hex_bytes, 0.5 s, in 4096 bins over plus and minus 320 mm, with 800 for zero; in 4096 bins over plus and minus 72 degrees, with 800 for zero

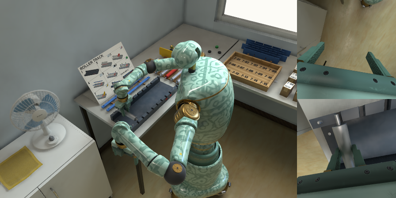R -207 1128 1076, 1 100 -1, 63 0 78, 29. L -165 1030 673, -1 100 1, 87 1 -49, 110. Base. Camera 1998, -3 69 73, 100 5 0

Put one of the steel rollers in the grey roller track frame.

803802892800800800FF3800800800800800800000800800800
